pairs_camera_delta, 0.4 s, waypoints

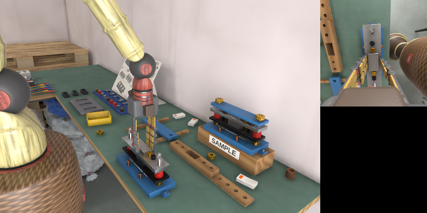R -58 132 846, -2 92 39, -83 20 -52, 44. Base. Camera 570, 2 -92 -38

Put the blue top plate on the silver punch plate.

position x=-1 y=+0 z=+1 grip=-2 | base forward=+0 left=+0 turn_left=+0.0
